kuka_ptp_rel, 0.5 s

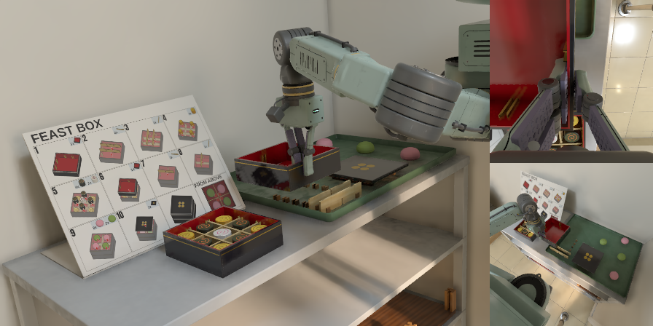R joints -105 102 69 127 -114 -99 65, 495 216 128, -1 -1 -100, -100 2 1, 6. Torso joints 618. Base. Camera -222 1027 458, 71 -64 -28, -69 -72 -10

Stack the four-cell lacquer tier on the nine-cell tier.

PTP_REL {A1 -1.32, A2 -0.28, A3 5.60, A4 -16.06, A5 5.67, A6 -1.20, A7 16.78}
GRIP(0.2)
